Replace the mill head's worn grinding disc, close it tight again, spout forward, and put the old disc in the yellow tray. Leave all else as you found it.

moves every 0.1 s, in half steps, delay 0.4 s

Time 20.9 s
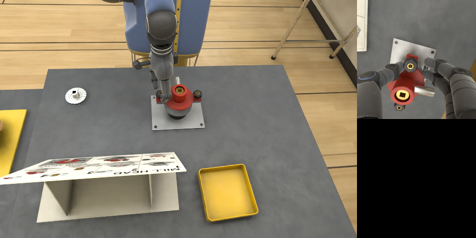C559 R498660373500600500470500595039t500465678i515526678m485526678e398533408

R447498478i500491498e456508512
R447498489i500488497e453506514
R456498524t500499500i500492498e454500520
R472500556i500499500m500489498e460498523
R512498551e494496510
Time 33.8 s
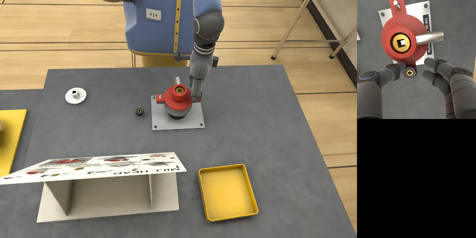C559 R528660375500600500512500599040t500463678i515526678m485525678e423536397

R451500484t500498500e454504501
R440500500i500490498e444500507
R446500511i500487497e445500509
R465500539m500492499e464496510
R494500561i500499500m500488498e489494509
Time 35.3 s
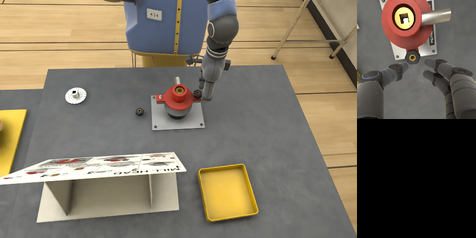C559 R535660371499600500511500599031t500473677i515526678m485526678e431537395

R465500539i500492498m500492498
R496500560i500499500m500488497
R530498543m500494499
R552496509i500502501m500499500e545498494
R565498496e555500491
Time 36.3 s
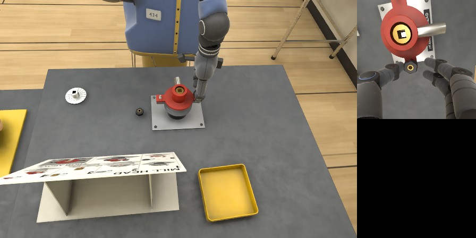C559 R532660375500600500512500599040t500464678i515526678m485526678e427536397

R441502502i500490498e444500507
R444500512i500487497e445498509
R465500539i500491498e464496510
R496500560i500498500m500488498e489494509
R531498545i500501501m500494499e523496500
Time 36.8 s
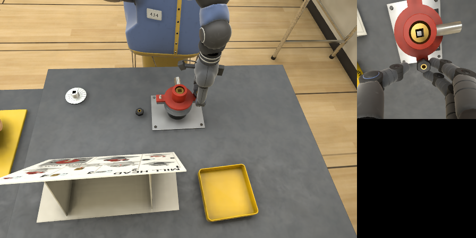C559 R528660368500600501511499599037t500473676i515535680m485530679e427537396

R552496509i500503501m500499500e545500490
R565498496t500502500i500502500e555504486
R567500500t500508499
R540498477t500512498
R504496447t500510498
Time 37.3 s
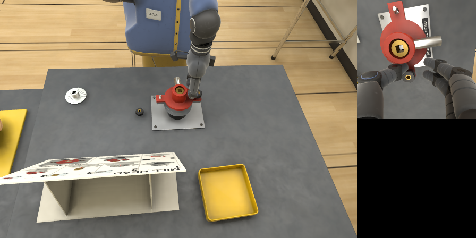C559 R525660376500600499512501599036t500467677i515525678m485525678e421536398

R470498453t500502499
R453500483t500498500e455502503
R441502502i500490499e446496511
R444500512i500487498
R465500539i500491498
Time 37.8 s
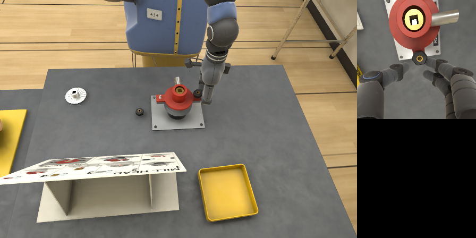C559 R534660368500600500511500599032t500475676i515532679m485526678e431537395

R496500560i500498500m500488498
R530498543i500501500
R547498505i500502501m500499500e543498494
R538498478i500502500
R522498473t500507499
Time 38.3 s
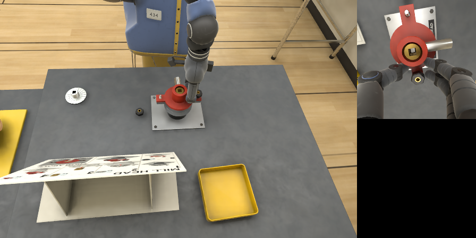C559 R522660373501600500511500599032t500472676i515524677m485529679e420537397

R504498484t500507499
Rt500503500
R500498500t500501500
Rt500499500
hold
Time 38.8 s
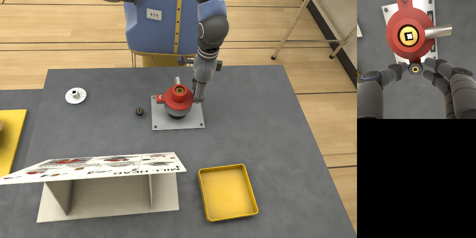C559 R529660371500600500512500599033t500471677i515526678m485526678e426536397

hold
R499498487
R495496475
R476498484
R460498503e460498507
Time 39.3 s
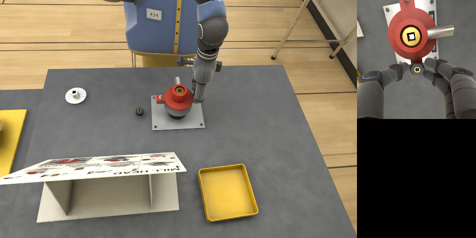C559 R528660371500600500511500599032t500472676i515527678m485526678e426536396

R467500538i500496499m500491498e464494514
R494500561i500499500m500488497e487492510
R530498543e521496500
R552496506m500499500e543502491
R565498496m500501501e553506487
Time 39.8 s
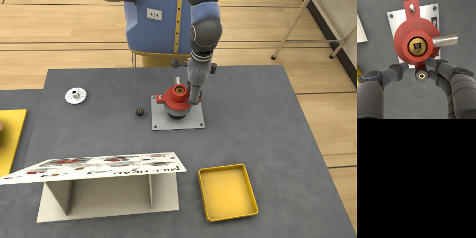C559 R523660369500600500511500599037t500472676i515527678m485535680e422537397

R567500500t500508499e553506487
R540498477t500511498m500501500e532508488
R504498447t500510498e505510488
R470498453t500502499
R452498482t500499500
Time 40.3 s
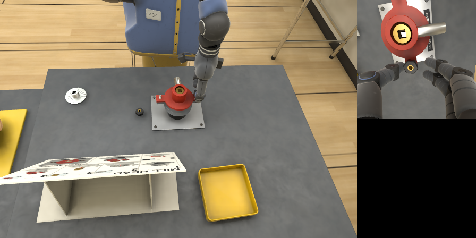C559 R532660375500600500512500599040t500464678i515527678m485526678e427536397

R441500502i500490498
R444500512i500486497
R465500539t500499500m500492499e464492514
R496500560i500498500m500488498e491490512
R531498545i500502501e523494500
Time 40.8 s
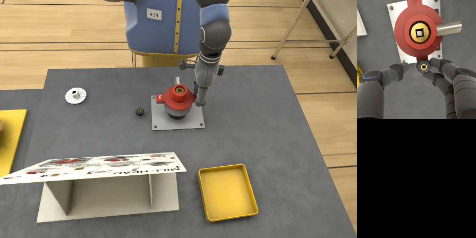C559 R528660368500600501512499599037t500474676i515535680m485530679e427537396

R552498509m500499500e545502490
R565498496e555506486
R567500500t500508499e553508487
R540498477t500511498e532508488
R504498447t500508499e505510488
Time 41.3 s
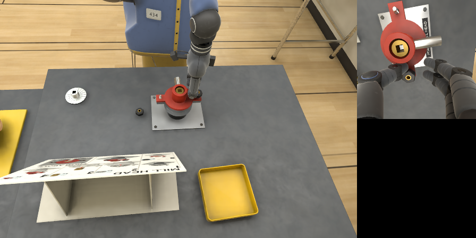C559 R525660376500600499512501599036t500467677i515525678m485525678e421535398

R470498453t500502500e475508494
R452500482t500499500e454504501
R441500502t500498500i500490498e446500506
R447500513t500498500i500487498e447498508
R468500540i500492498m500491498e464496510
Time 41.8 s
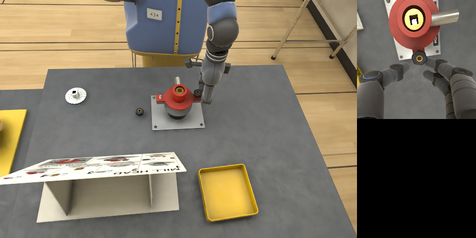C559 R534660368500600500511500599032t500474676i515532679m485526678e432536396

R496500560i500499500m500488498e489494509
R530498543m500494499e522496501
R547496505i500502501m500499500e542500492
R538496478m500501500
R519494473t500507499i500501500
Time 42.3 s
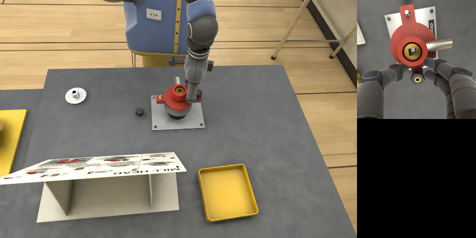C559 R522660373501600500511500599032t500472676i515524677m485528678e420536398

R502494483t500507499
Rt500502500
hold
Rt500499500
Rt500504500i500496500m500496500
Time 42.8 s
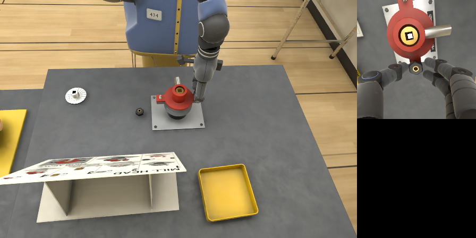C559 R529659371500600500511500599032t500471677i515526678m485526678e426535398

Rt500505500i500495500
Rt500505500i500495500m500495500
Rt500505500i500495500m500495500
Rt500500499i500495500m500495500
Rt500504498i500498499m500498499
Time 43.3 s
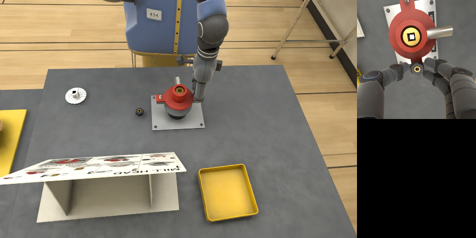C559 R528659371500600500511500599028t500474677i515525678m485524678e426535398

Rt500510497i500494498m500495498
Rt500516495i500491497m500492497
Rt500515494i500489496m500490496
Rt500515494i500488496m500489496
hold
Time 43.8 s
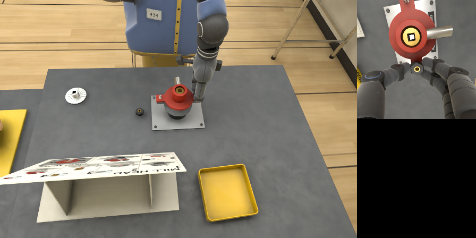C559 R528659371500600500511500599022t500476677i515521678m485521678e426535398

Rt500514495
Rm500489496
R504496502500494500500
R504496502500462500500
R504496502500432500500e507484517
R504496502500426500500
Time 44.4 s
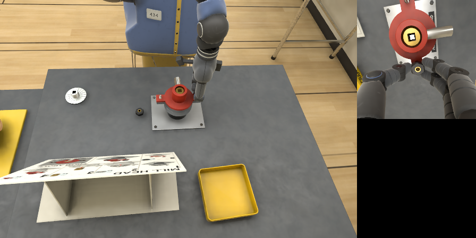C559 R528659371500600500511500599020t500479676i515521678m485521678e426535398

R504494502498438501500
R502492503498454501500
R502488503500466500500
R501482502500478500500
R501478502500488500500
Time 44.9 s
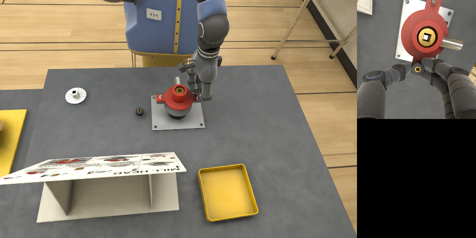C559 R529659371500600500467500595020t500479676i515521678m485521678e427532401

R501480502e497490511
R503484501e498494508
R504490502500500500500e498498504
hold
R501498502
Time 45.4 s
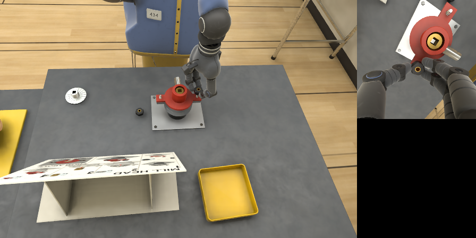C559 R529655371500600500446500584020t500479676i515521678m485521678e428529404

hold
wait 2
R502478503
R506462503
R531468505
R558492508
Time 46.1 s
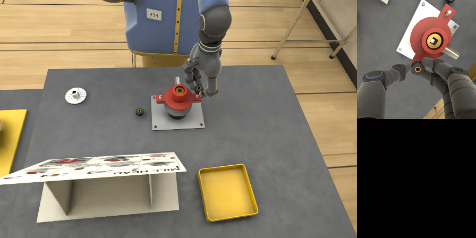C559 R529654371500600500446500584020t500479676i515521678m485521678e428528406

R574526508e567514477
R573554506e569526467
R552576506e553538455
R528592504e535546449
R514594504e525546448
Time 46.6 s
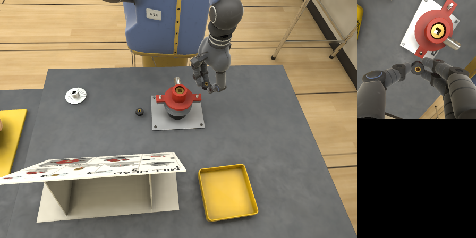C559 R536650372500600500446500584020t500479676i515521678m485521678e432527407

R511590503e523546452
R509576504e521542460
R508562505e516536468
R505544504e512526477
R503530501
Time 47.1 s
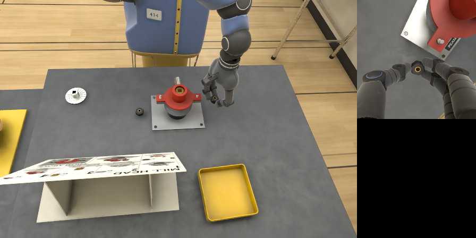C559 R546671372500600501446499584020t500479676i515521678m485521678e446536396

R501514502
hold
hold
hold
Rt500510497i500491497m500491498
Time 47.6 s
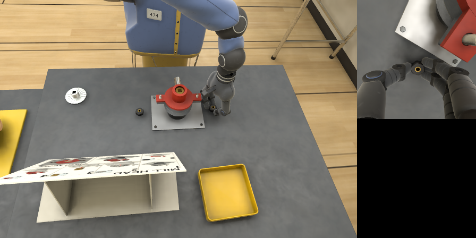C559 R547685373500600500446500584020t500479676i515521678m485521678e451544389

Rt500503499i500497499m500497499
Rt500499500i500501500m500501500
Rt500498500i500502500m500502500
Rt500497500i500503500m500503500
Rt500496500i500504500m500504500
Rt500492500i500509500m500509500
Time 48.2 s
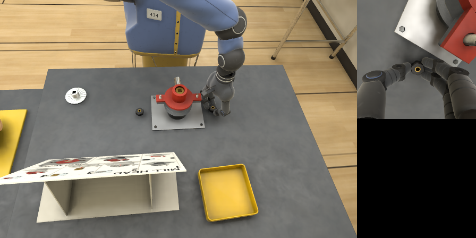C559 R547685373500600500446500584020t500478677i515521678m485521678e450544389

Ri500507500m500507500
hold
hold
hold
hold
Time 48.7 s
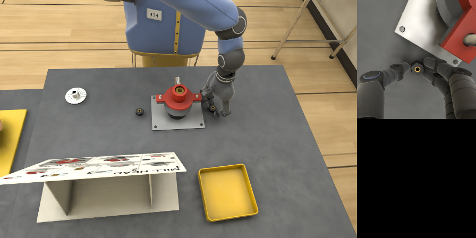C559 R547685373500600500446500584032t500472677i515526678m485526678e450544389

R503476501t500492500i500508500m500508500
R501452502500498500500t500491500i500509500m500509500
R498426501500492500500
R494410501500484500500e478452545
R489398502500474500500e475444556
R483396503500468500500e470444559
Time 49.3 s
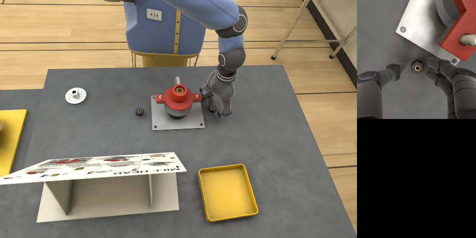C559 R547682372500600500446500584048t500464677i515534678m485534678e450543389

R465404500500466500500
R442420497501464502500
R419444492501464502500
R405466493501464502500
R401486493498466501500e423482538
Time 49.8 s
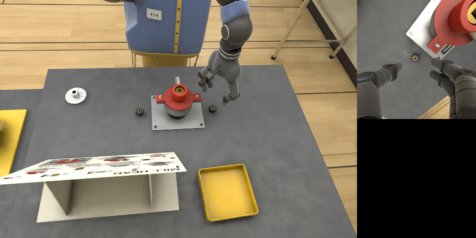C559 R542656372501600500428501569059t500459677i515540678m485540678e440528405

R405500493498468501500e433488532
R430520495499476503500
R459538497501486502500
R483544498501494502500
R497534502
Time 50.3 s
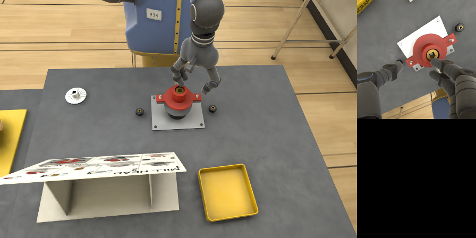C559 R521648370501600500411501545059t500459677i515540678m485540678e424522414

R502518503
hold
hold
hold
Rt500505500i500495500m500496500
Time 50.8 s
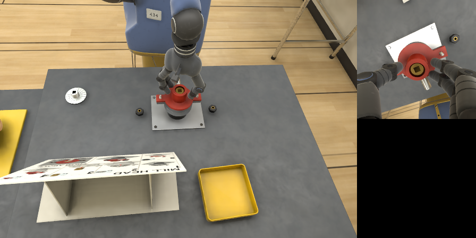C559 R512657369501600501407500536059t500459677i515540678m485540678e417524413

Rm500495500
Rt500506500i500494500m500495500
Rt500506500i500494500m500495500
Rt500506500i500494500m500495500
Rt500500499i500499500m500495500
Rt500502499i500498499m500499500
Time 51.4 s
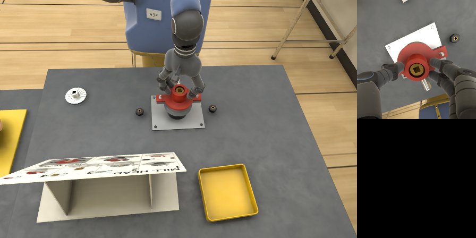C559 R512657370500600500407500537052t500462677i515537678m485537678e417525413

Rt500511497i500491498m500493498
Rt500521494i500485496m500487496
Rt500527491i500480494m500482494
Rm500482495
R501494502i500480494
R502482503m500482495
R502466503
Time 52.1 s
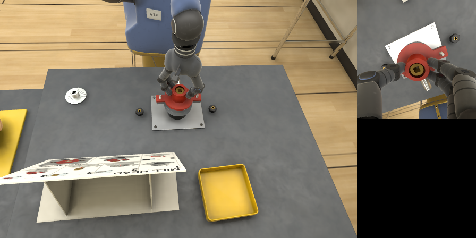C559 R512657370500600500407500537043t500467676i515532678m485532678e417525413

R502448503e498480529
R504436502
R504438502
R503450501
R501472502
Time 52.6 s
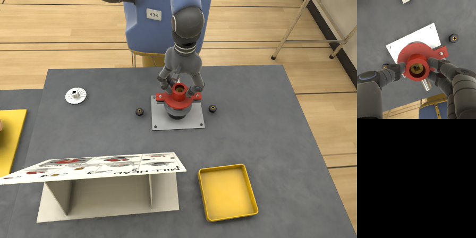C559 R512654370500600500407500537042t500467676i515532678m485532678e416524414

R501486502
hold
hold
R521494508
R542492517
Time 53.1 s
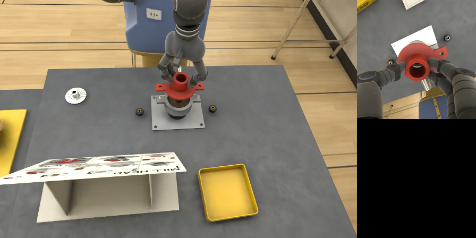C559 R512641370501600500407500537042t500467676i515532678m485532678e415519421

R567494528e549498492
R584498536e561498490
R595500539e568502486
R598504540e570506482
R595518539e575512477
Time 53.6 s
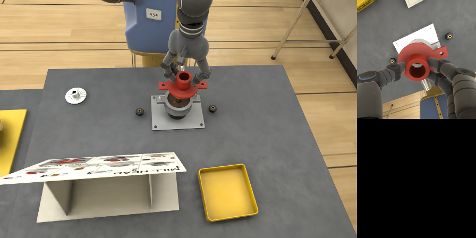C559 R516641371500600500407500537042t500467676i515532678m485532678e418519421

R592532539e575518470
R586548535e574526464
R578562533e572532460
R571572530e571538458
R567576528e571540458
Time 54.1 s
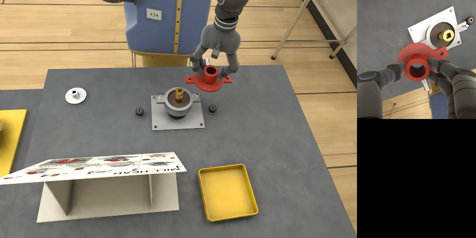C559 R540643380500600500407500537042t500467676i515532678m485532678e437519418

R563574528e570542461
R559570526e566540466
R547564521e555538472
R532554516e543534475
R517540509e526526480
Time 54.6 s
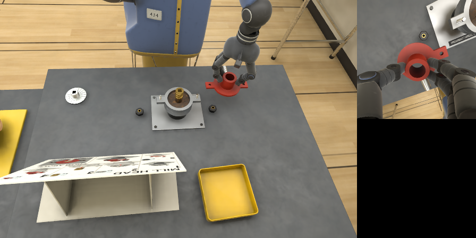C559 R561662389500600500407500537042t500467676i515532678m485532678e461529407

R505528504e513518483
R501514502e503510489
hold
hold
Rt500519494i500485496m500486496
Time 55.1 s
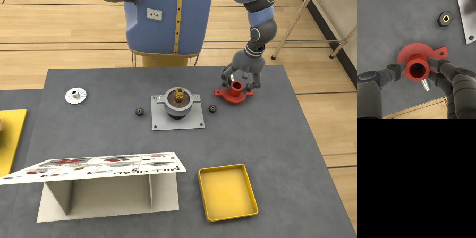C559 R571676393500600500407500537042t500467676i515532678m485532678e471535403

Rt500506499i500495499m500495499
Rt500499500i500501500m500501500
Rt500498500i500502500m500502500
Rt500497500i500503500m500503500
Rt500496500i500504500m500504500
Rt500494500i500506500m500506500
hold
Ri500503500
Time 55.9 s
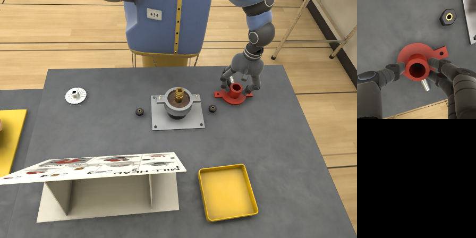C559 R571678393500600500407500537047t500465677i515534678m485534678e472536401

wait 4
R499500503
hold
hold
R500498500
hold
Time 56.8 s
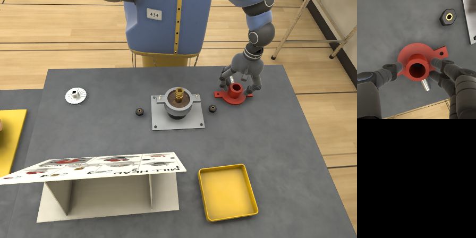C559 R571678393500600500407500537059t500459677i515540678m485540678e472536401

hold
R499476503t500504500i500495500m500496500
R496454500t500512500i500488500m500488500
R475436494500504500500t500509498i500493499m500493499
R451434484500508500500t500502500i500498500m500498500
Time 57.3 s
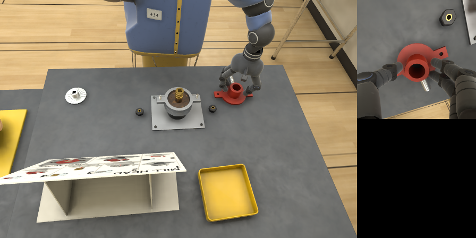C559 R570678392500600500407500537059t500459677i515540678m485540678e472536401

R428436473500514500500t500501500i500499500m500499500e420470517
R415444466501516502500t500514497i500488498m500489498e415472517
R413448466501516502500t500502500i500497500m500497500e411478515
R414452467501516502500t500506499i500494499m500495499e413480514
R411454467501516502500t500495502i500503501m500502501e415482517
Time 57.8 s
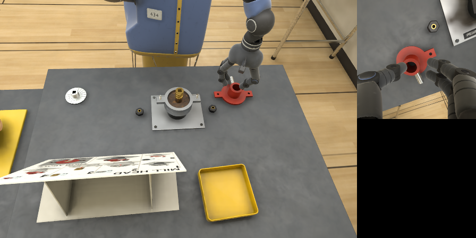C559 R563665390501600500408501540043t500467676i515532678m485533678e463531405

R410458465499516503500m500501501e416486519
R409466463499516503500t500497501i500502501e421490519
R407474464499516503500e422494518
R407488464499516503500e425500511
R413504466501516502500e433506505
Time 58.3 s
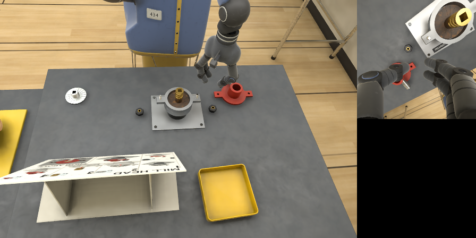C559 R540653381501600501416501554032t500473676i515526678m485527677e439525409

R438524474501514502500
R464542486499510503500
R488546495
R498534501
R502516503
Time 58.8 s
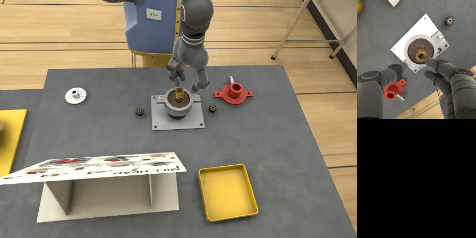C559 R515650371501600501424500565035t500471676i515528678m485528678e417524413

R502504503
hold
hold
hold
hold
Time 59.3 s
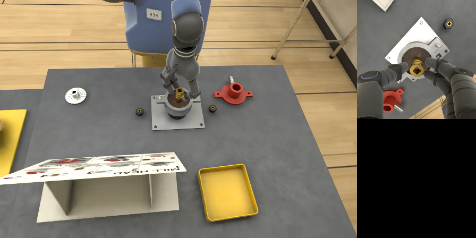C559 R512658370500600500426500568035t500471676i515528678m485528678e415528409

hold
R504498502
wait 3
Rt500505500i500495500m500495500
hold
Ri500494500m500495500
Rt500504500i500494500m500495500
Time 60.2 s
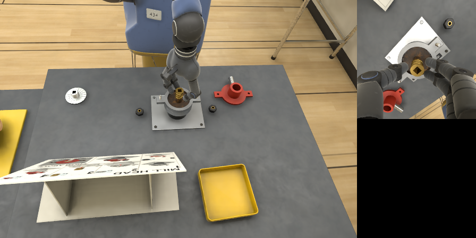C559 R513659370500600500426500568035t500471676i515528678m485528678e416528408

Rt500504500i500494500m500495500
Rt500499500i500494500m500495500
Rt500499500i500500499m500495500
Rm500495500
Rt500501500i500497499m500499500
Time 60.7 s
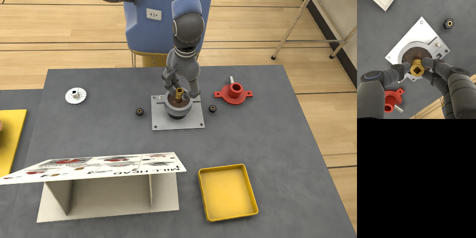C559 R513659370500600500426500568023t500476677i515521679m485522678e416528408

Rt500505499i500493499m500498499
Rt500508497i500491498m500496498
R501492502i500493498
R501480502i500493498m500495498
R504466502t500507498
